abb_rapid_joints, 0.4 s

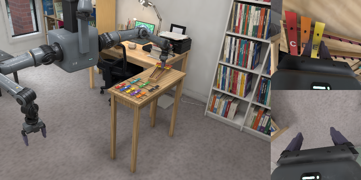R joints -21 87 9 111 -80 -7 110, 333 -506 854, 0 0 -100, 0 100 0, 94. L joints -34 100 -43 41 -23 55 -80, 121 896 854, -1 0 -100, 37 -93 0, 27. Torso joints 373. Base. Camera 1458 -890 1808, -60 63 -49, 70 71 6
T_ROB_R: MoveAbsJ [-20.6,87.3,8.8,110.9,-79.7,-6.6,109.7], vmax, fine, tool0;
T_ROB_R: g_MoveTo 94.0;
T_ROB_L: MoveAbsJ [-34.2,99.5,-43.3,41.0,-22.5,55.2,-79.7], vmax, fine, tool0;
T_ROB_L: g_MoveTo 27.5;
Set_torso [372.9];
Set_base [0.0,0.0,0.0];

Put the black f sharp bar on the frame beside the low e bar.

T_ROB_R: MoveAbsJ [-20.6,87.2,8.9,110.8,-79.9,-6.6,109.5], vmax, fine, tool0;
T_ROB_L: MoveAbsJ [-16.1,104.5,-56.8,48.0,-28.8,53.3,-86.3], vmax, fine, tool0;
T_ROB_L: g_MoveTo 40.1;
Set_base [-0.1,0.0,0.0];
